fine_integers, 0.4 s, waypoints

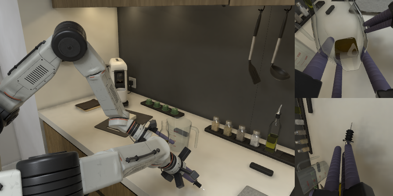R 778 222 53, 60 37 -71, 15 -92 -36, 12. L 692 339 96, 84 -17 -51, -20 -98 0, 67. Camera 614 -505 657, -1 93 -35, 100 1 0
77757,22229,5292,-25922,-288,-9081,1192,69192,33852,9609,26354,-2649,14980,6657

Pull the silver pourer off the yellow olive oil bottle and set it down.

77753,22228,2672,-25893,-329,-9174,0,69162,33848,9689,26339,-2641,14983,5689
